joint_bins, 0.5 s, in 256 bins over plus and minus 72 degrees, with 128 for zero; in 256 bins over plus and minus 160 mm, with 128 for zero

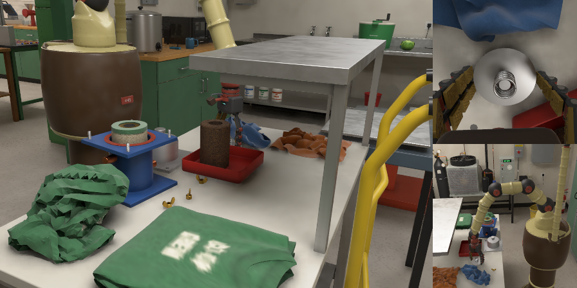R joints -12 43 39 76 0 22 -59, 597 118 18, -1 0 -100, 94 -33 0, 95. Torso joints 363. Camera 1329 -1020 483, -54 78 -33, 82 57 3

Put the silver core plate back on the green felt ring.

135 105 125 143 128 139 147 165 128
